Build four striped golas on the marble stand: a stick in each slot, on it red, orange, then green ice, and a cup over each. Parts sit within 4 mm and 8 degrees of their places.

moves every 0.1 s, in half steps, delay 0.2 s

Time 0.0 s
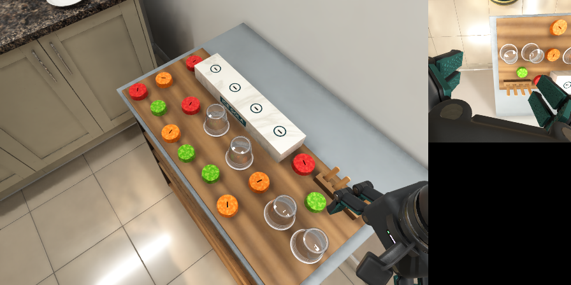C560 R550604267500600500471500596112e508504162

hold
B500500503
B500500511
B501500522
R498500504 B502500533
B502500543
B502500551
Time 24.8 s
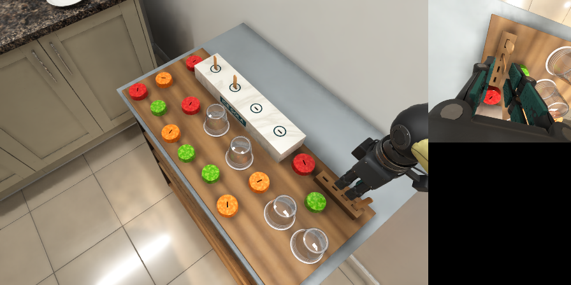C560 R572644306496600505419500441026e587552189

hold
R498500500
hold
hold
R500496500
R500478500
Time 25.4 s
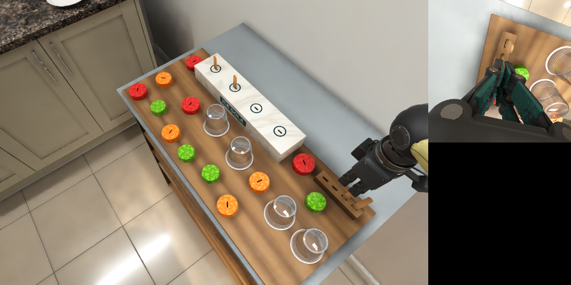C560 R572644306496600505419500441001e587552189

R498458502
R485442517e488480508
R468440537e481470531
R447452568498500498500e467458571
R428466591e458454600
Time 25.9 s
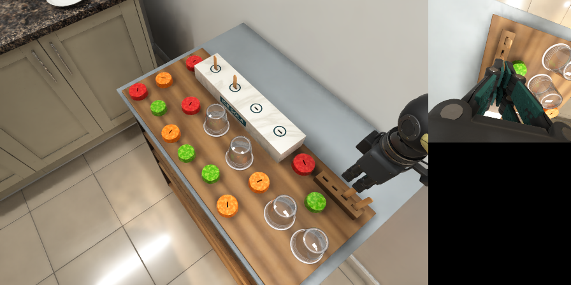C560 R570634309496600505419500441001e584548191

R420476605498500498500e451460616
R420484603498500498500e449470616
R420490603e445478616
R420494605500500498500e443484614
R416496609498500498500e439492618
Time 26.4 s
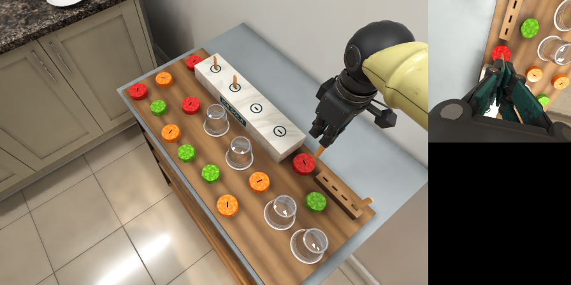C560 R550627334498600502419500441001e570538221

R416500607e437500614
R420502603500500498500e436506605
R428506593e438512594
R447514568e455514570
R468520541e476512541
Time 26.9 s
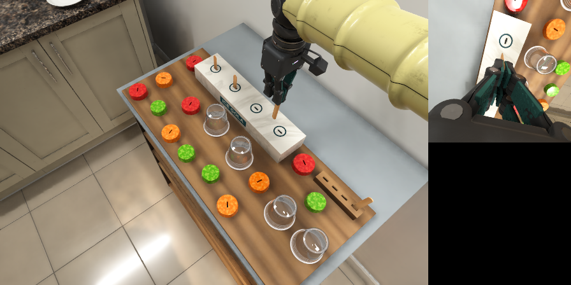C560 R528626362500600500420500441001e552538251

R489512516e493508518
R500504502500500500500
hold
hold
hold
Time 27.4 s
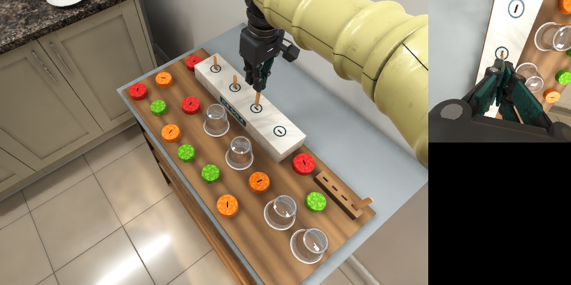C560 R522629370500600500419500441001e549540257

hold
R502500496
R504500496
hold
hold
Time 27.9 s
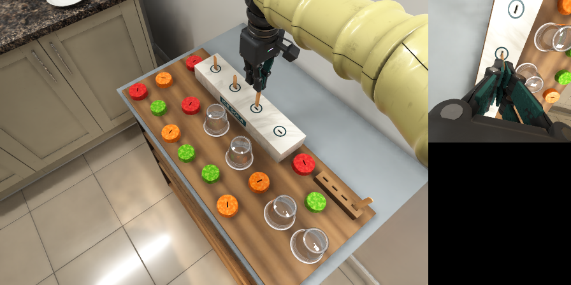C560 R522630370500600500419500441001e549540257

hold
R498500500
R498504500502500502500
R496510500
R496512500
R498510502
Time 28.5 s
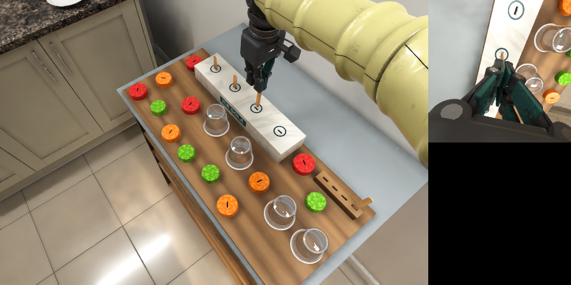C560 R522630369499600501419500441001e550540257

R498508500
R500508500
hold
hold
hold
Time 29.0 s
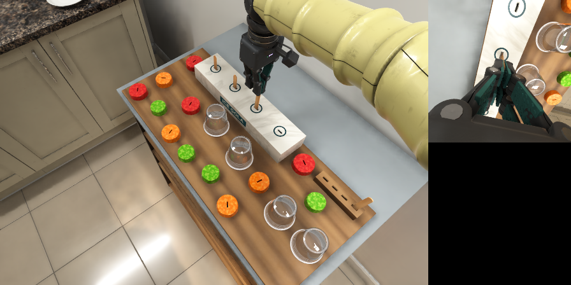C560 R522633370499600501419500441001e550541257

hold
hold
R498500500
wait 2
R498528500
R498552500
R498552500e510522512
R498532500
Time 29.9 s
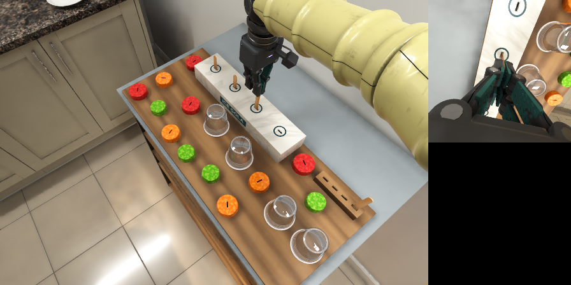C560 R522637369499600501419500441001e550542259

R498514500
R498504500502500500520
hold
hold
hold
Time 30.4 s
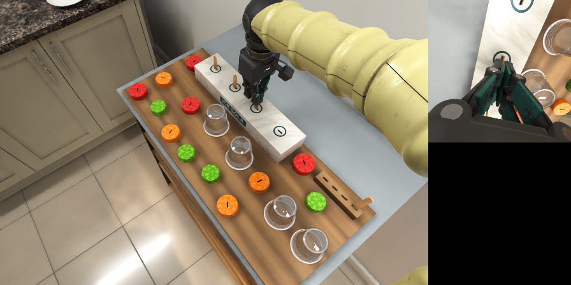C560 R521643370499600502420500441006e551544260

R500496500
R500476500
R502456496
R513456482
R528468463
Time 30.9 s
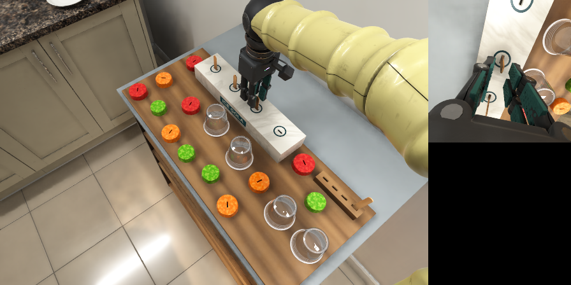C560 R522640370499600502420500441026e551542258

R551482436e545488434
R566490415500500502500e560492412
R574494401e562494398
R574496401500500502500e560498396
R576496401502500502500e558502392
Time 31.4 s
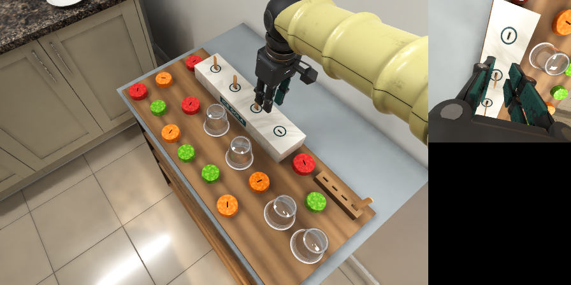C560 R534634354499600502419500441026e563539238

R576498401e554508390
R576500399e550516390
R576500401500502502500e547522388
R576498399e545528384
R576498401500500500500e539532387
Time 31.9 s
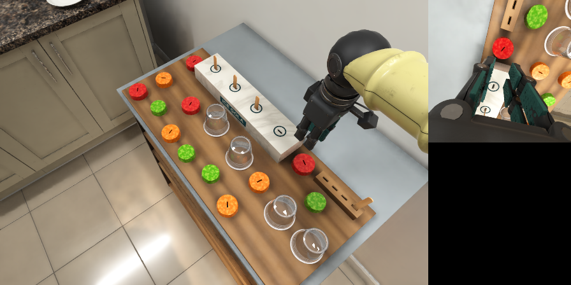C560 R555633327497600504419500441026e578542207

R572500407e532536393
R563502416498500500500
R546506440
R527510465498500500500
R511508486
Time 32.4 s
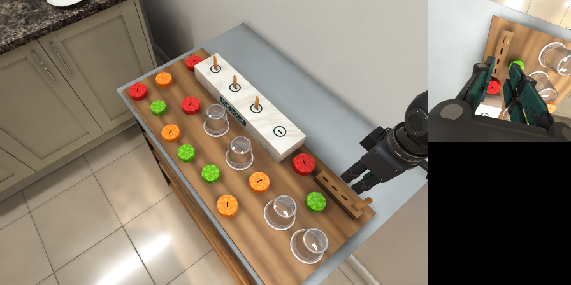C560 R574633302496600506419500441026e586552180

hold
hold
hold
hold
R498498504
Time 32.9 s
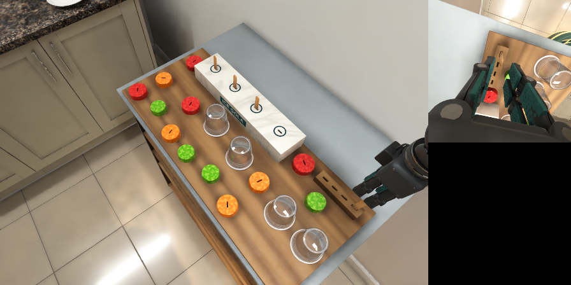C560 R577635299496600505419500441026e587553179

R496498504
hold
hold
hold
R500526502502500500500
R498550504e512520506
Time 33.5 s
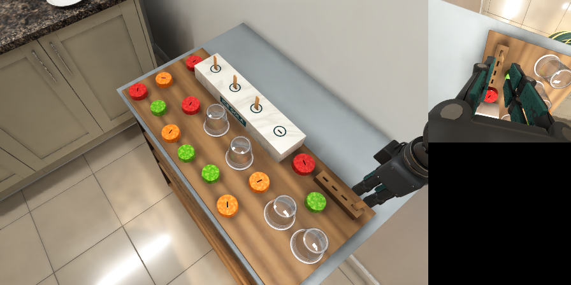C560 R576635300496600505419500441026e587552179

R498546504
R500528502
R498510500
R496500498500500500474
hold
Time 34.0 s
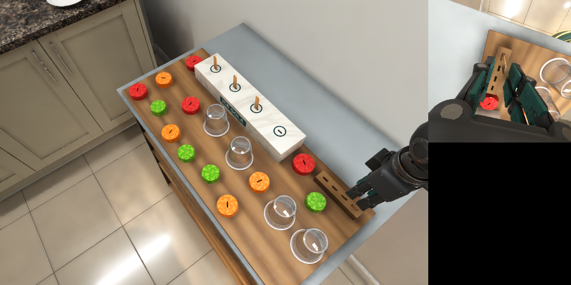C560 R576644300496600506419500441026e588555181

R500500500
hold
R500496500
R500480500
R498462502
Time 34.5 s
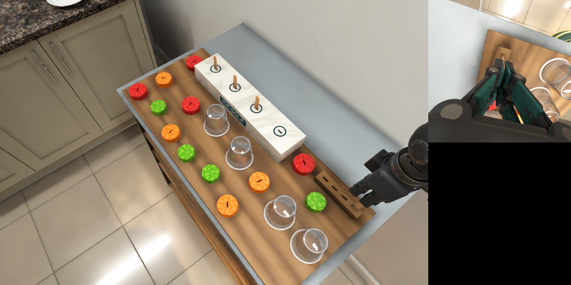C560 R576643300496600506419500441001e588555181

R487450516
R471446535
R447456564498500498500e475458569
R430470587496500498500e466454599
R422484599496500498500e457454616
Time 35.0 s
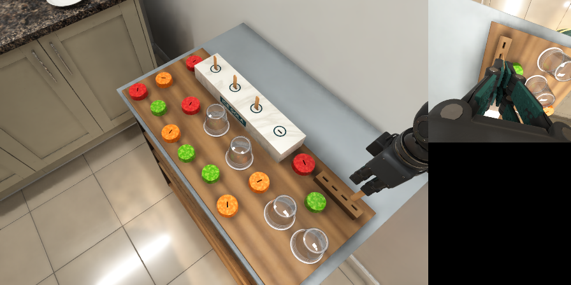C560 R570631308496600505419500441001e584548188

R420490601498500498500e453462616
R420492601498500498500e451470616
R420494601498500498500e449478614
R420496601500500498500e446484610
R426500593500500498500e448492600
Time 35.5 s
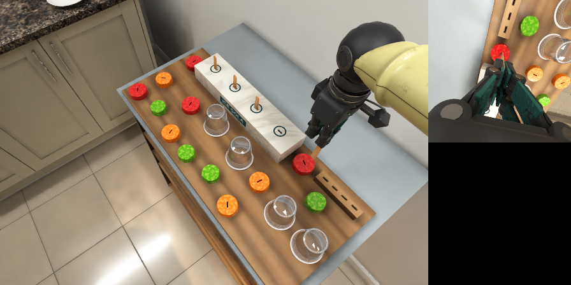C560 R548628335499600501419499441001e570537221

R447502568e461500572
R468506541e476502543
R487506518502500500500e491504518
hold
hold
